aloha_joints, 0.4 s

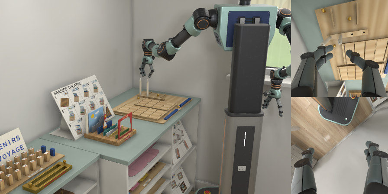R joints -58 6 126 4 -67 -16, 95 -254 70, 0 0 -100, 94 34 0, 126, tips 0 -75 146, 12 74 147, -12 74 147. L joints 28 35 62 29 -91 32, 530 533 189, 4 4 -100, -67 -74 -6, 32, tips 0 25 145, 12 -24 147, -12 -24 147. Torso joints 917. Base. Camera -2007 649 882, 95 -4 -32, -4 -100 0
[0.489, 0.608, 1.074, 0.498, -1.592, 0.564, 0.26, 0.000, 0.025, 0.145, 0.012, -0.024, 0.147, -0.012, -0.024, 0.147, -1.016, 0.109, 2.192, 0.063, -1.173, -0.280, 1.00, 0.000, -0.075, 0.146, 0.012, 0.074, 0.147, -0.012, 0.074, 0.147, 0.917, 0.000, 0.000, 0.000]

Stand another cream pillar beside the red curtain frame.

[0.522, 0.583, 1.042, 0.456, -1.602, 0.862, 0.27, 0.000, 0.026, 0.145, 0.012, -0.025, 0.147, -0.012, -0.025, 0.147, -1.016, 0.109, 2.192, 0.063, -1.173, -0.280, 1.00, 0.000, -0.075, 0.146, 0.012, 0.074, 0.147, -0.012, 0.074, 0.147, 0.917, 0.000, 0.000, 0.000]
